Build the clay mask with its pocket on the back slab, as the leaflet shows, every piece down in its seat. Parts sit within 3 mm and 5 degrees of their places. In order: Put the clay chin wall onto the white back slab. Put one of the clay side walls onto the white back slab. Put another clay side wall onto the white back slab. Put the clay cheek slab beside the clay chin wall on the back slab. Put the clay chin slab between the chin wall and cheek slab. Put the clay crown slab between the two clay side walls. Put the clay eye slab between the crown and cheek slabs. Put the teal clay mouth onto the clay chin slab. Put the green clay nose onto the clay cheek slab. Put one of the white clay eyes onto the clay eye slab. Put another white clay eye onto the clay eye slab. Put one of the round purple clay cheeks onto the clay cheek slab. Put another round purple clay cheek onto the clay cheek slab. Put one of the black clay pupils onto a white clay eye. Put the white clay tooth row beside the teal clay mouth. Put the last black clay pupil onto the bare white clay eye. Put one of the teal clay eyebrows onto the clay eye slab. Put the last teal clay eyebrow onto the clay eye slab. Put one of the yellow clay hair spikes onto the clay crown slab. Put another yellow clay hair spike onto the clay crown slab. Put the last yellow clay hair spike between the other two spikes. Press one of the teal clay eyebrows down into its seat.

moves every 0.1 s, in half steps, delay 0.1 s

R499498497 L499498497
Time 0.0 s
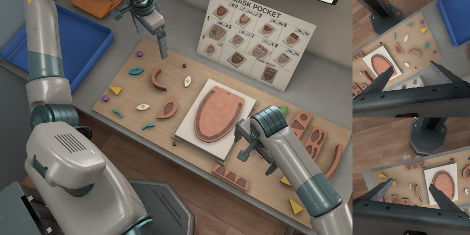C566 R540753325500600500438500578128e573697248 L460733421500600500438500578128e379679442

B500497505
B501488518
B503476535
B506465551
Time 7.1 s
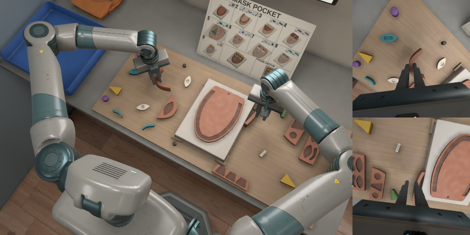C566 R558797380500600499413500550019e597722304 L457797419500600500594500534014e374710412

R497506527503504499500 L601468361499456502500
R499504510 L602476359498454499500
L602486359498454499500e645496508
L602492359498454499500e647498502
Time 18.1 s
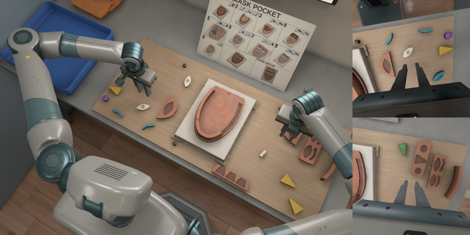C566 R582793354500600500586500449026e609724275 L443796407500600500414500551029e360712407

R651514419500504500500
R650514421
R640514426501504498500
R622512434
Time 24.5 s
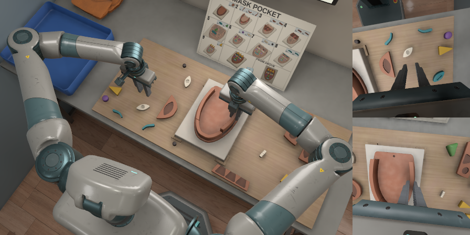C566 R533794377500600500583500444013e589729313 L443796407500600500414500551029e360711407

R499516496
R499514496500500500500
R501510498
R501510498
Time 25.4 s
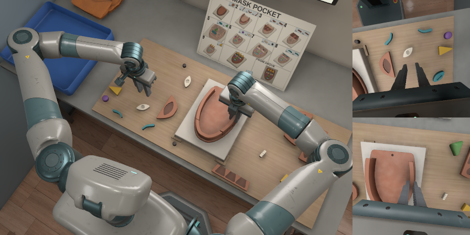C566 R532799377500600500583500445013e589731313 L443796407500600500414500551029e360711407

hold
hold
R501492496
R501486496
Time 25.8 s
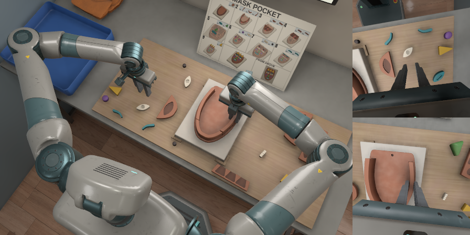C566 R532799377500600499583500445018e589732313 L443796408500600500414500551029e360711407

R503470497
R505450498
R532438494
R575436490
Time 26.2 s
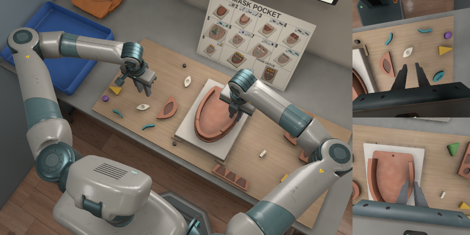C566 R533794377500600500583500445018e589730313 L443796407500600500414500551029e360711407

R622454485500502500500e549466437
R651482480e555478420
R663510480500502500518
R663534480
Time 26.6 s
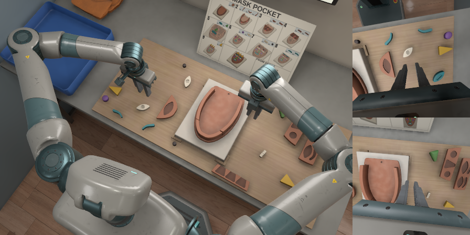C566 R552788375500600500583500444019e596724305 L443796407500600500414500551029e360711407

R663548482501502498520
R658554483
R648552481501502498517
R629548483
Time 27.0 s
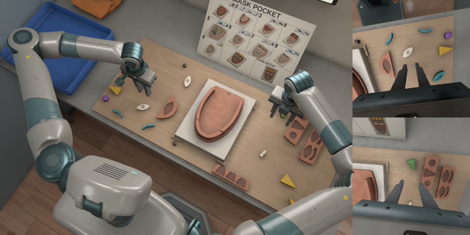C566 R578795372499600499582500443066e603726292 L443796407500600500414500551029e360711407

R599542488
R567534491
R538524494
hold
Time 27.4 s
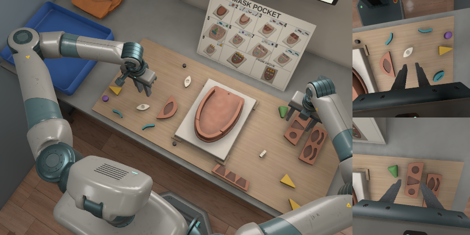C566 R594802371499600499582500443069e605729287 L443796407500600500414500551029e360711407

hold
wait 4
R498498499
hold
hold
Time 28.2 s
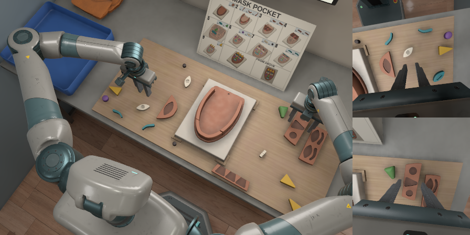C566 R595803370500600500582500443069e605729286 L443796407500600500414500551029e360711407

R496512499
R496524499
R496534499500502500500
R497532497
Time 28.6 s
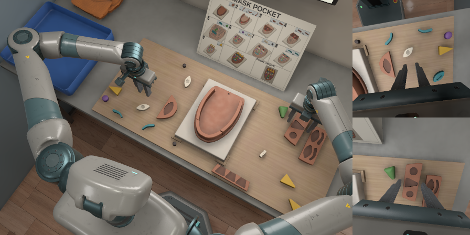C566 R595806371500600500582500443069e605730286 L443796407500600500414500551029e360711407

R499522497
R499512497
hold
R499502497502500501479
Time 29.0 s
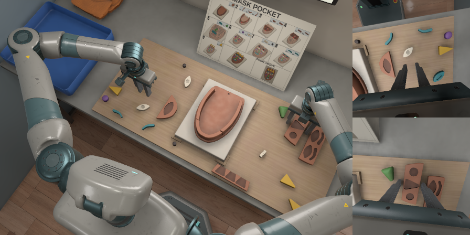C566 R595810371500600499582500442069e604732286 L443796407500600500414500551029e360711407

hold
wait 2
R498496499
R498490499
R496476499500498500490
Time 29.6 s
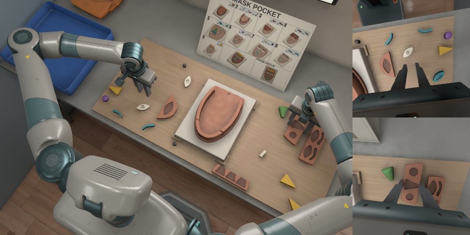C566 R595810371500600500582500442056e604732286 L443796407500600500414500551029e360711407

R487452500500492500500
R470428500500482500500
R431414504500462500500
R392412505500440500500e493458533
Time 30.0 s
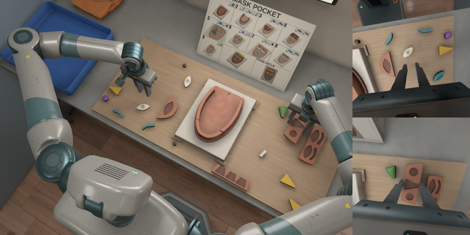C566 R593804371500600500584500445056e605730286 L444796407500600500414500551029e360711407

R361422509500422500500e486460548
R344432510500412500500
R336444509498408499500
R334452508499406502500
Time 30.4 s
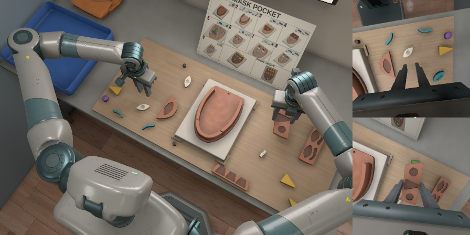C566 R574792372500600500598500480056e603723292 L443796407500600500414500551029e360712407

R332466509499404502500
R330480509499402502500
R328492508499402502500
R330498509500404500500
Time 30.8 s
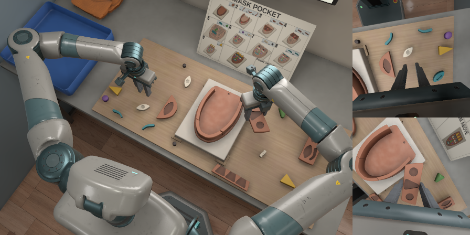C566 R547786374500600500594500534056e596721305 L443796407500600500414500551029e360712407

R343502507500412500500
R363504505500422500500
R398508503499442502500
R432512502499460502500
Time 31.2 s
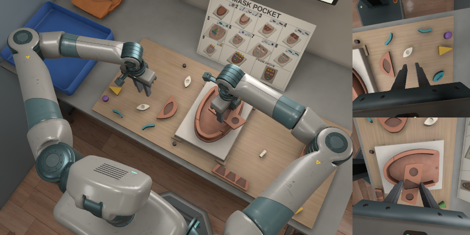C566 R521786376501600500565500576056e585722320 L443796408500600500414500551029e360712407

R465510498501478503500
hold
hold
hold
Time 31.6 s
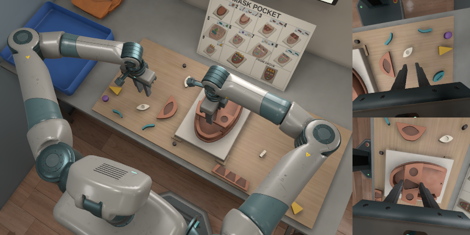C566 R512788376500600500550500586056e580723325 L443796408500600500414500551029e360712407

hold
R501506498
R501514498500502500500
R501520498
R501520498
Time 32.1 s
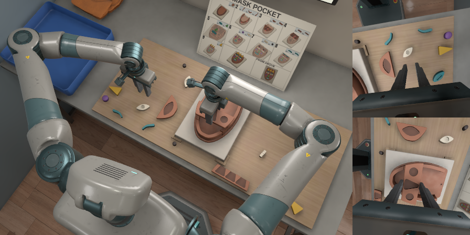C566 R512789376500600500550500586056e580724325 L443796407500600500414500551029e360712407

R501516498
R501512496
R501510496
R501508496
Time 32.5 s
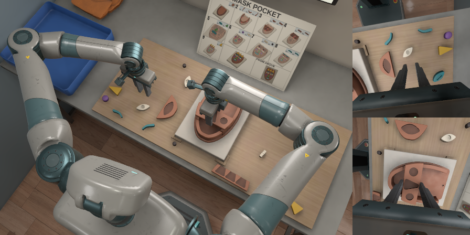C566 R512792376500600500551500586056e580726325 L443796408500600500414500551029e360712407

R501508496
hold
hold
hold
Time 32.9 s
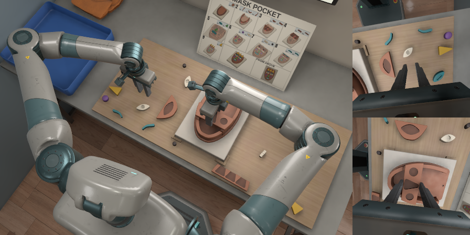C566 R512793376499600501551500586056e580727324 L443796407500600500414500551029e360712407

R501500496
R499488497
R499476496
R501468496
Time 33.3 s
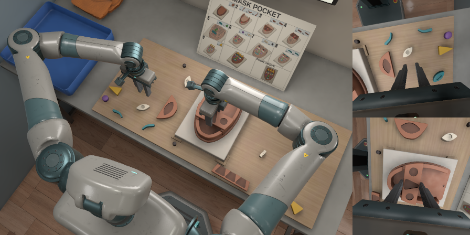C566 R512793376500600500551500586056e579726325 L443796408500600500414500551029e360712407

R501468498
R501474498
R499482497
hold
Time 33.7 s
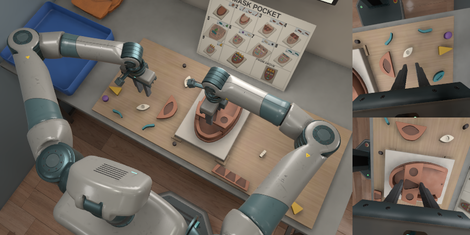C566 R512789376500600500551500586056e580724325 L443796407500600500414500551029e360712407

hold
R501496498
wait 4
R501498496
hold
hold
R501506496
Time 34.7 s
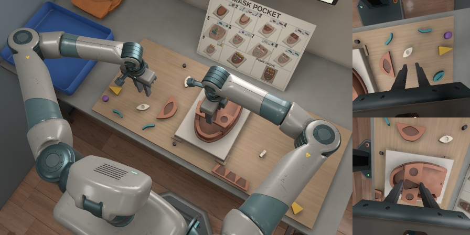C566 R512788376500600500551500586056e580723325 L443796407500600500414500551029e360712407

R501514496
R501520496
R501520496
R501516496
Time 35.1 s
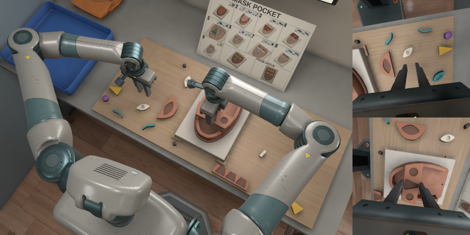C566 R512791376500600500551500586056e580725325 L443796408500600500414500551029e360712407

R501512496
R501510498
R501508498
R501506498
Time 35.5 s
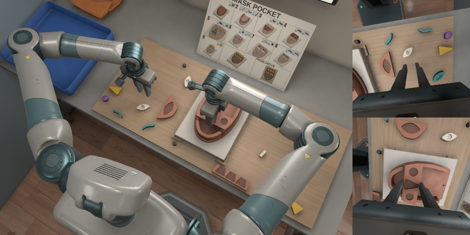C566 R512793376500600500551500586056e580726325 L443796407500600500414500551029e360712407

hold
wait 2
R501498498500500500500
hold
hold
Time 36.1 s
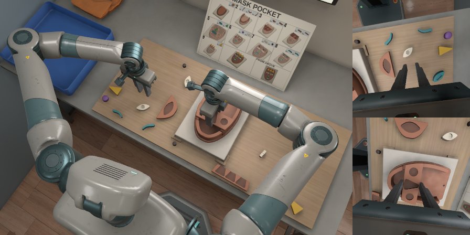C566 R512794376501600500551500586056e579727325 L443796407500600500414500551029e360712407

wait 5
R501498498500500500510
R501500496500500500505
R499500496501500503500
hold
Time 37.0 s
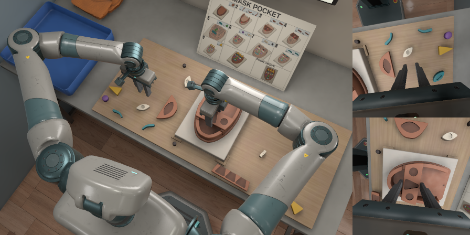C566 R512794376501600499551500586061e579726325 L443796407500600500414500551029e360712407

R501498496 L503498497
R501490498 L511500491
R502478494 L522502484
R505460487 L546506471
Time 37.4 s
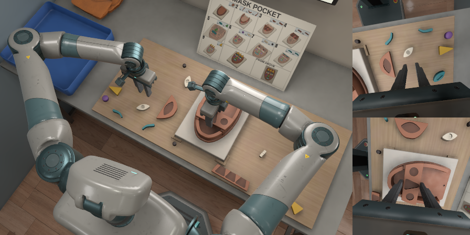C566 R512793376500600500551500586061e580727325 L444796407500600500414500551029e360712407

R513448469 L568510458
R529448429 L594516444
R546458391 L608520434e624516534
R559478360 L608522434e627514529
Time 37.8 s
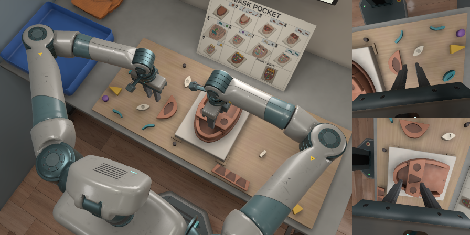C566 R514786370500600500551500586061e583723322 L455798401500600500414500551029e371713411

R564496345498502499497 L594522442
R564516340 L568520458
R561530341498502499496 L541518472
R559542347 L520512484
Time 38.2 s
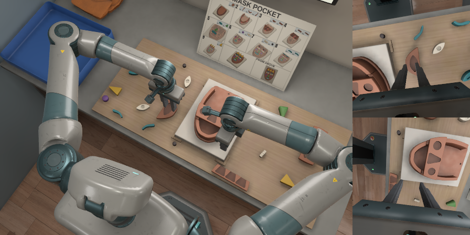C566 R525785346500600501552499586053e596722305 L470802392499600500414500551029e389715415

R557546355497500501497e560524358
R549544371 L503500497
R540534404
R522520442
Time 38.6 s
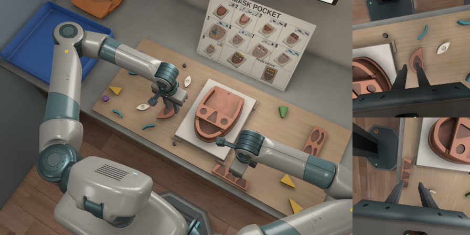C566 R534793323499600501552500585050e607726283 L472803391500600500414500551029e393717416

hold
hold
R499500497
hold
